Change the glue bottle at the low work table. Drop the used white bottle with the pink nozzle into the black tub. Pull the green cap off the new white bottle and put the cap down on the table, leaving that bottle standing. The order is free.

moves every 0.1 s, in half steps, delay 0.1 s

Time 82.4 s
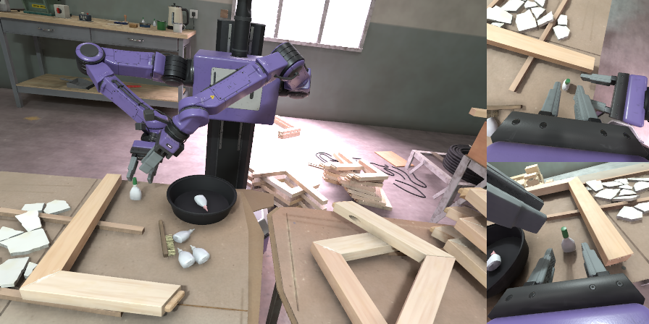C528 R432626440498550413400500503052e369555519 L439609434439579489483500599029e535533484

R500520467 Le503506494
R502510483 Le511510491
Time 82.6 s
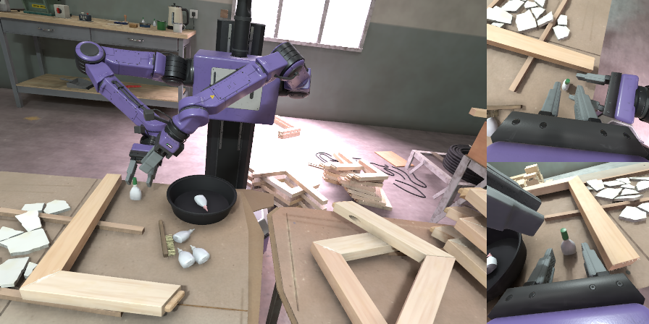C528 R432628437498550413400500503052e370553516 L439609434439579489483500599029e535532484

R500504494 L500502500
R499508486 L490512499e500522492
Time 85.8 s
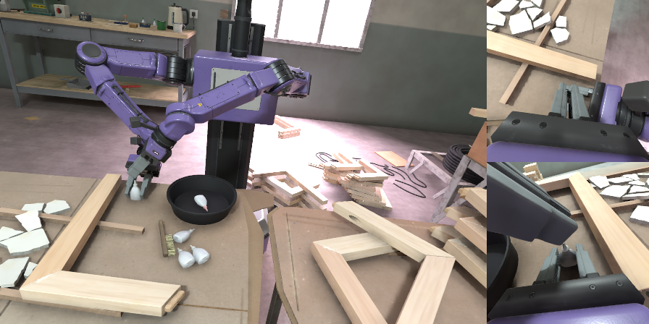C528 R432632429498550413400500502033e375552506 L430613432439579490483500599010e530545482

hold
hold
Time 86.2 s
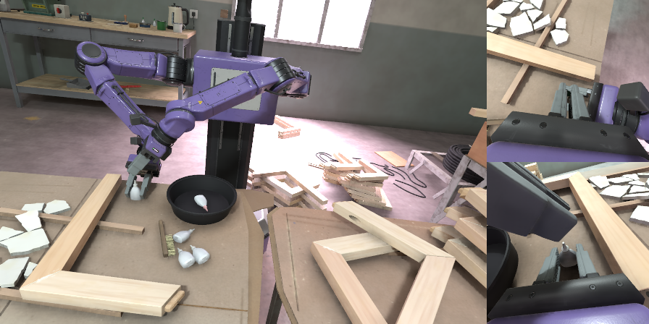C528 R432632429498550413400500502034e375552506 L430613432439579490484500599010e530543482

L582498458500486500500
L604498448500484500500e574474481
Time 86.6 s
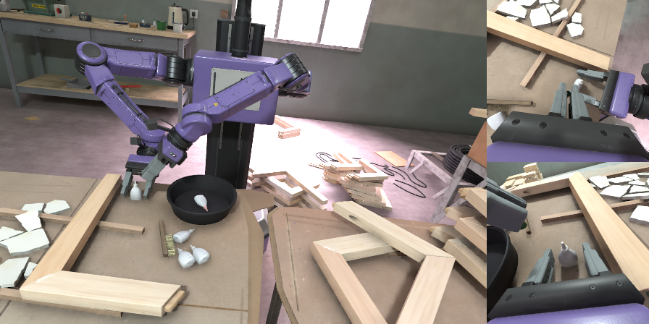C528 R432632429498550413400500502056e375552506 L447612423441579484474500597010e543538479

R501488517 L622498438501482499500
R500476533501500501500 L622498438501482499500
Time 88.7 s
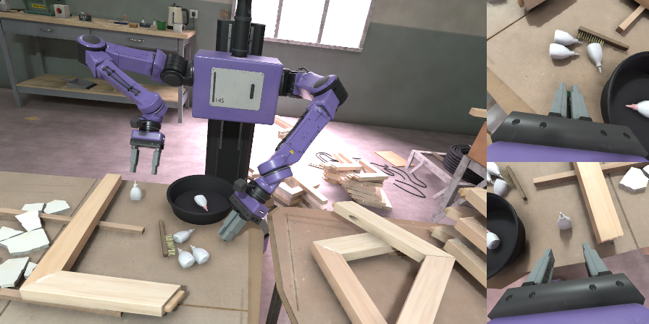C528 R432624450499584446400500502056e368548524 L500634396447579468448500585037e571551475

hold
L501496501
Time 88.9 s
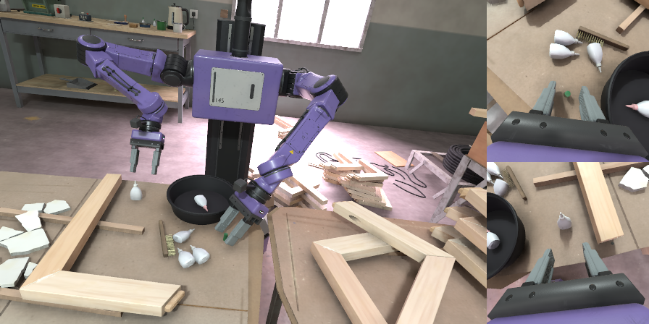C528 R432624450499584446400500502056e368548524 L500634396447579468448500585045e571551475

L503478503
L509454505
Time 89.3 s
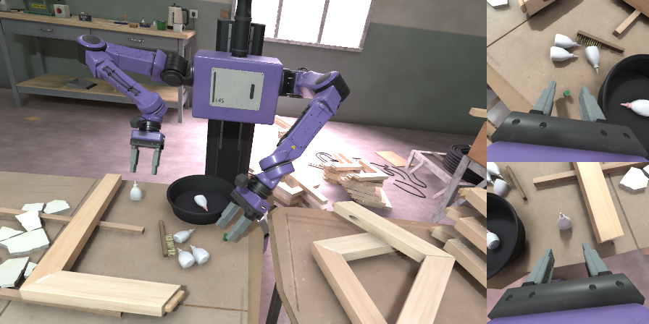C528 R432624450499584446400500502056e368548524 L501629397447579468448500585045e572548475

L532398521
L536398522
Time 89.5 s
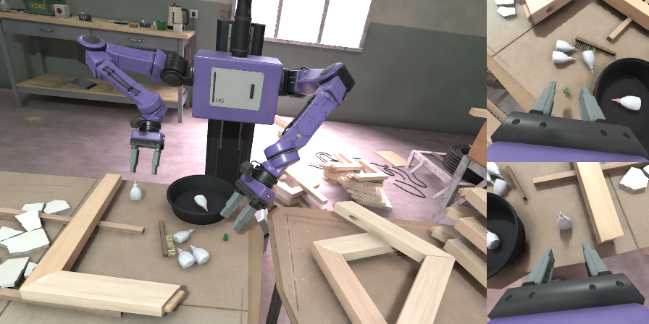C528 R432624450499584446400500502056e368548524 L504618398447578467447500585045e576538479

L532416521e535448529
L525436517e529464524
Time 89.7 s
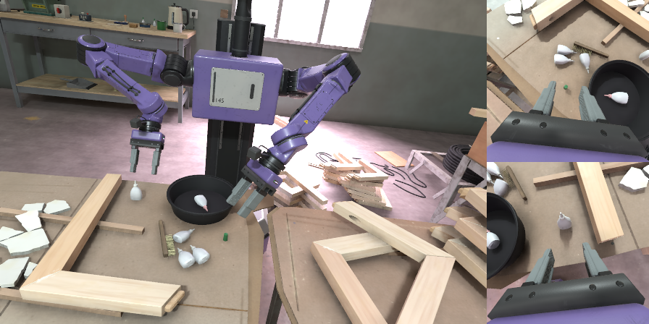C528 R432624450499584446400500502056e368548524 L508609400447578467447500585045e580532482

L513464509e516482515
Re501494499 Le506492505
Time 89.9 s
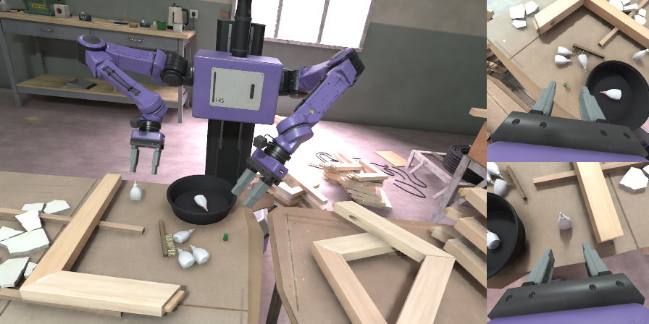C528 R432624450499584446400500502056e368548524 L509605402447578467448500585045e582530484

hold
hold
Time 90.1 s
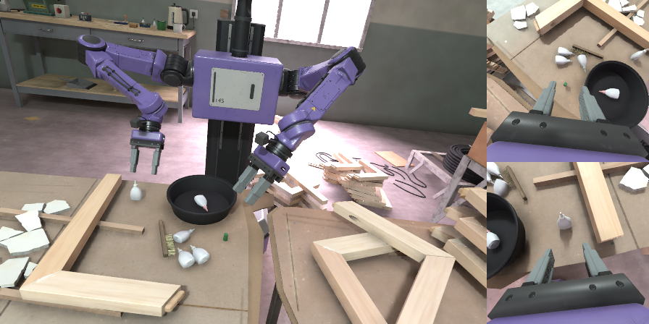C528 R432624450499584446400500502056e368548524 L509605402447579468448500585045e582530484

hold
hold
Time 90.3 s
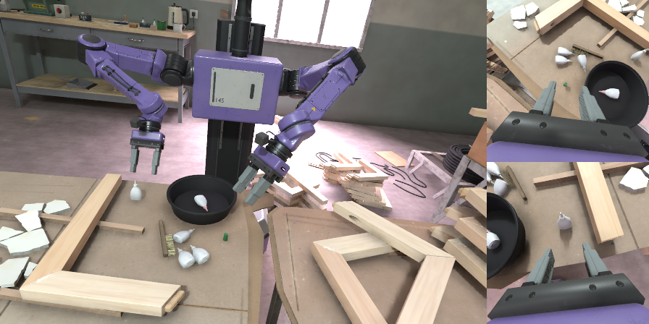C528 R432624450499584446400500502056e368548524 L509605402447579468448500585045e582530484

hold
hold
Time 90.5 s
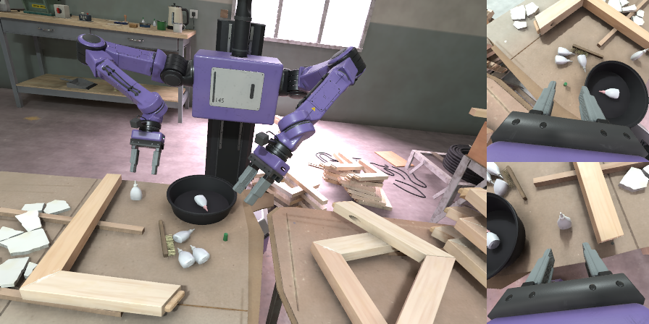C528 R432624450499584446400500502056e368548524 L509605402447579468448500585045e582530484

hold
hold
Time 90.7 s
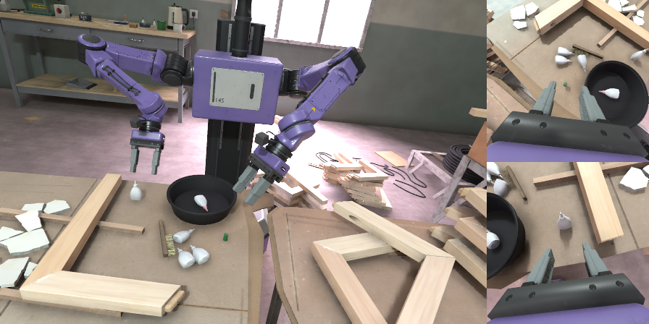C528 R432624450499584446400500502056e368548524 L509605402447579468448500585045e582530484

hold
hold
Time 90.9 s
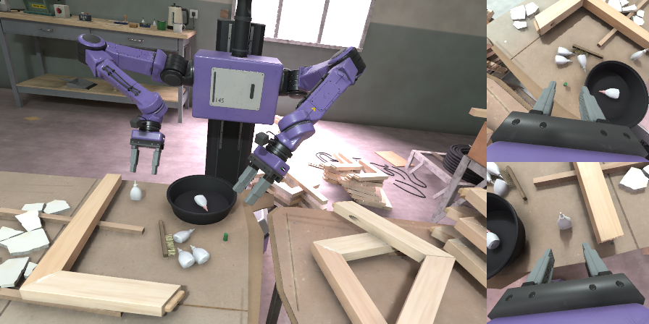C528 R432624450499584446400500502056e368548524 L509605402447579468448500585045e582530484

done
